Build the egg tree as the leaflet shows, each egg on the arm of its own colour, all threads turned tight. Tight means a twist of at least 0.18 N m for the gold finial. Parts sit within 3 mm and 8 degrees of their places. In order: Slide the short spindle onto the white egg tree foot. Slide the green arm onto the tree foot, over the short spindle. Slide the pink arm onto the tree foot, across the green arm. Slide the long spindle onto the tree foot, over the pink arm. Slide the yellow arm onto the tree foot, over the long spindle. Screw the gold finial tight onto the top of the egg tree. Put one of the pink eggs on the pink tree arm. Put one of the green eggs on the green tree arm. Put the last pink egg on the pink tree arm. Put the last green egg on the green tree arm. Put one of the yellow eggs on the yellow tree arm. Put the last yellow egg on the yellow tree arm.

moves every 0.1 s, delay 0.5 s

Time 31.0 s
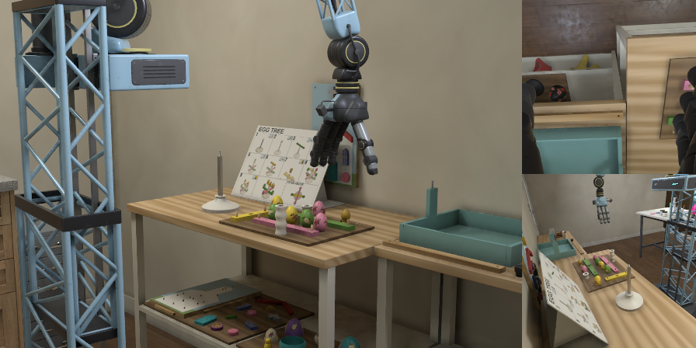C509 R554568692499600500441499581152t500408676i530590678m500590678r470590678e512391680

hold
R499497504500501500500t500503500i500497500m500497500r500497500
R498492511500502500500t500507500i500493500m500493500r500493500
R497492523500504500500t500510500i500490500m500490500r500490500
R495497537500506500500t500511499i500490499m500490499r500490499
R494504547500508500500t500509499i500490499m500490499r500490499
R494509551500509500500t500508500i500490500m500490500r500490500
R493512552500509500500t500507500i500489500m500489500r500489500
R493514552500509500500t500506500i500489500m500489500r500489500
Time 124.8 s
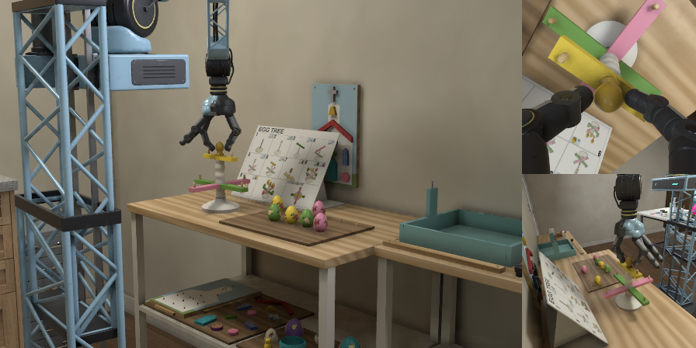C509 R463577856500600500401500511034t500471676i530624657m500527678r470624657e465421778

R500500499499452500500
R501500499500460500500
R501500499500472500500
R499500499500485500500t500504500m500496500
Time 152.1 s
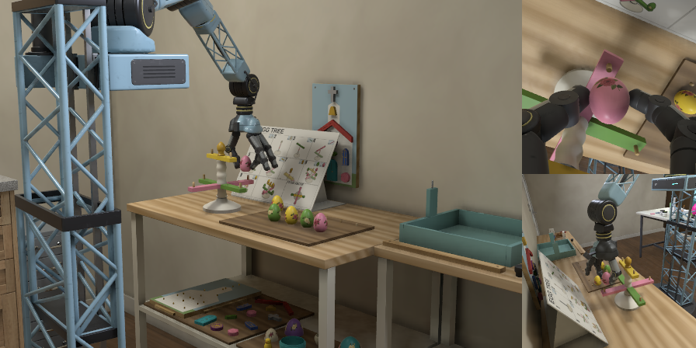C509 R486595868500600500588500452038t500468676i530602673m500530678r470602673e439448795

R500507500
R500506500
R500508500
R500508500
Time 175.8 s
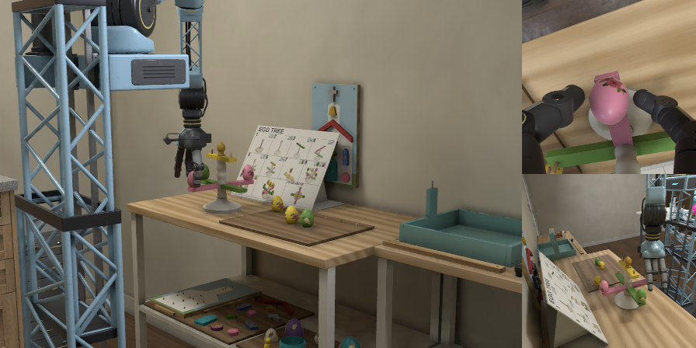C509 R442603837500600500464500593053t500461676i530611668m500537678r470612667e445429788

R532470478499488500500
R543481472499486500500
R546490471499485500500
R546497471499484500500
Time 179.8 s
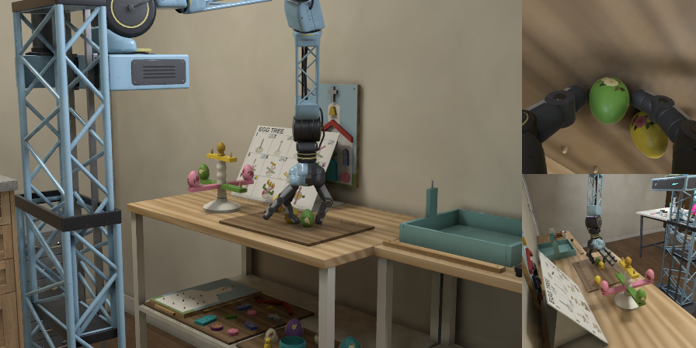C509 R535624779500600500400500507045t500464676i530624657m500533678r470625657e523448736

R495470504500499500500t500508498i500492506m500489497r500492506
R490463510500497500500t500507498i500492506m500490497r500492506
R482461519500496501500t500506499i500492505m500491498r500492505
R476464526500494501500i500492505m500492498r500492505
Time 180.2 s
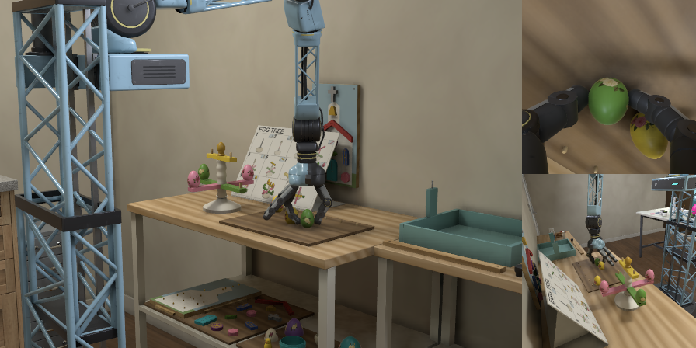C509 R534624779500600500400500507038t500467676i530623659m500528677r470622659e523447736

R471469530500493500500t500505499i500492505r500492505
R468474533500493500500i500492504m500493499r500492505
R465478535499492500500i500495503r500493504
R466481536499492500500t500504499i500498501m500494499r500497501
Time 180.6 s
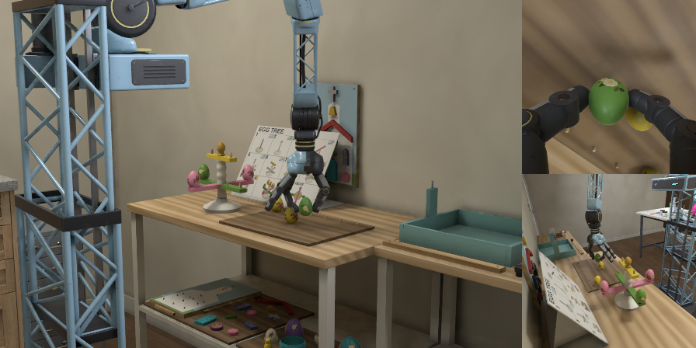C509 R532611782501600500400501505037t500468676i530612668m500528677r470612667e520434735

R466484536500492501500
R465486537500492501500t500503499i500502498m500495498r500503498
R465489537500491500500i500504497r500506497
R464491538500491500500i500506496m500496499r500507496
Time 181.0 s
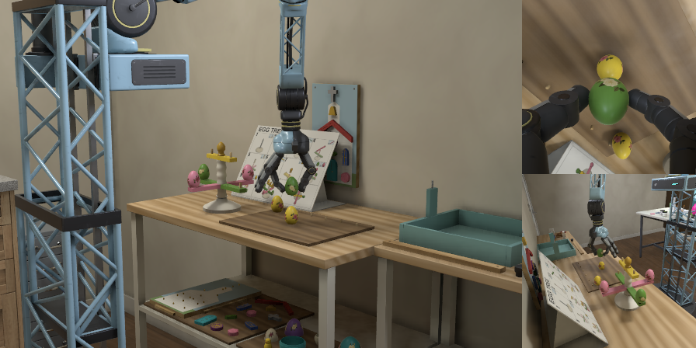C509 R519598794500600500400500495038t500468676i530601673m500529678r470602673e512426741

R463493538500492500500i500506497m500495499r500506497
R464495538501492500500t500505499i500502499m500492498r500501499
R466499535501492500500i500496502r500496502
R470503531500493500500i500493504r500494503
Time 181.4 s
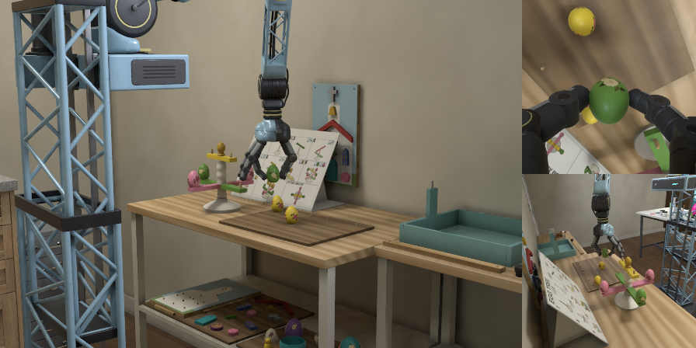C509 R507593807500600500401500484038t500468676i530601674m500529678r470600673e507424747

R478507522500495500500i500494504r500494503
R487509514501497500500
R494506506
hold
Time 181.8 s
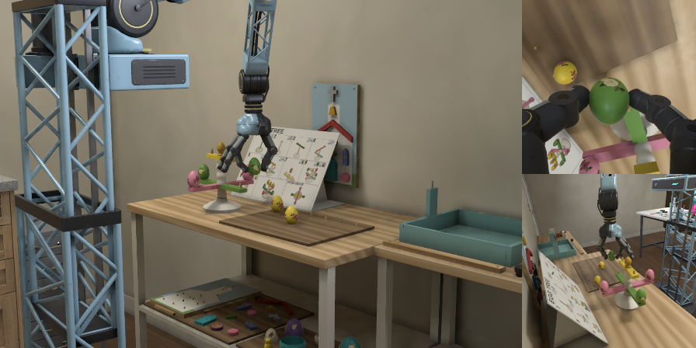C509 R492590823500600500404500472038t500468676i530607670m500529678r470607670e499426756

hold
Ri500501499
R501501499
R501507497
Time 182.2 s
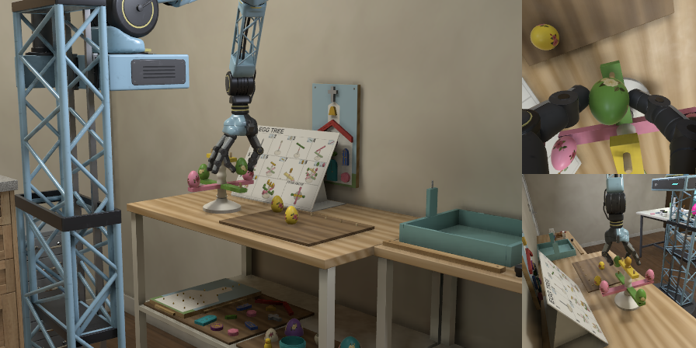C509 R482592833500600500406500465038t500468676i530601674m500529678r470601673e494430764

R501514495
R501516496
R500513498500499500500
R499510499m500493499r500501500
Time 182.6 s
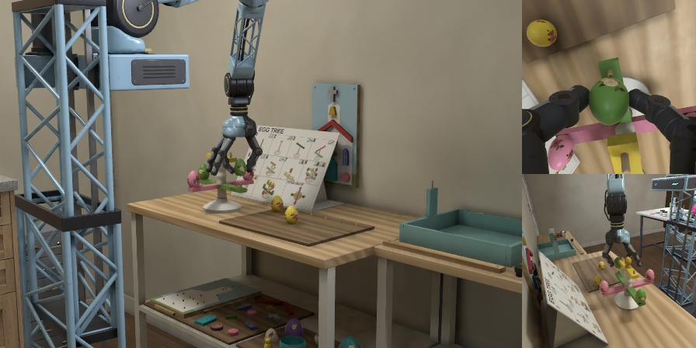C509 R482593834500600501406500465038t500468676i530600674m500529678r470600673e494431764

R500508499
R500507500
R500507500t500504499
R500507500i500501499m500494498r500501499
